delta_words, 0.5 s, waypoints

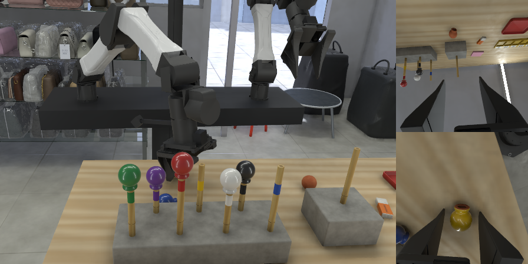R -33 438 729, 15 98 -8, 50 -1 86, 58. L 293 218 878, 12 60 -79, 99 0 15, 58. Camera 1252, 2 41 91, 100 -5 0

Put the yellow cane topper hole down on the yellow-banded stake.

R right 0 close 35 L down 1 tipaway 0
